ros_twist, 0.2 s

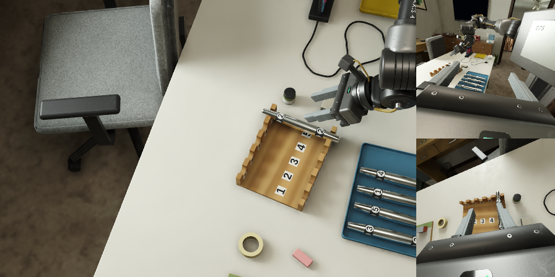R 476 -512 182, 63 -42 -65, -64 -76 -12, 48. L 434 50 343, -43 -90 -7, -89 44 -12, 110. Camera 829 55 1365, -8 -44 -89, -93 35 -8

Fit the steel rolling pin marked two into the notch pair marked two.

right_twist: {linear: {x: -0.054, y: 0.000, z: -0.148}, angular: {x: 0.19, y: 0.62, z: -0.25}}
right_gripper: {position: 0.045}
left_twist: {linear: {x: 0.000, y: 0.000, z: 0.000}, angular: {x: 0.00, y: 0.00, z: 0.00}}
left_gripper: {position: 0.110}
